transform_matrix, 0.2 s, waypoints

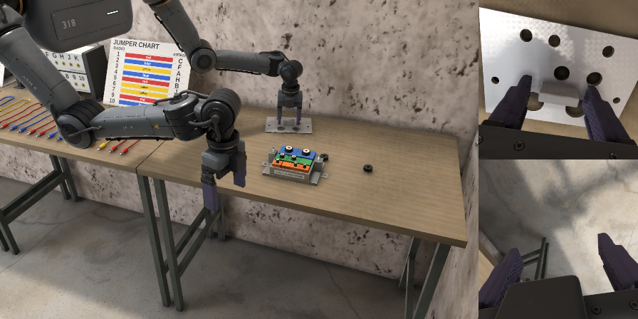R 564 -81 219, 0 0 -100, 0 -100 0, 94. L 332 625 27, 0 0 -100, 87 49 0, 63. Base. Camera 1020 -637 775, -50 67 -55, 81 59 -3
right matrix: 1.000 0.000 0.000 0.564 0.000 -1.000 0.000 -0.081 0.000 0.000 -1.000 0.219; gripper: 0.094
left matrix: -0.487 0.873 -0.002 0.332 0.873 0.487 -0.003 0.625 -0.002 -0.003 -1.000 0.027; gripper: 0.063
base: 0.000 0.000 0.000

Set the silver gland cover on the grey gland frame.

right matrix: 1.000 0.000 0.000 0.565 0.000 -1.000 0.000 -0.081 0.000 0.000 -1.000 0.220
left matrix: -0.487 0.873 -0.002 0.332 0.873 0.487 -0.003 0.624 -0.002 -0.003 -1.000 0.027; gripper: 0.023
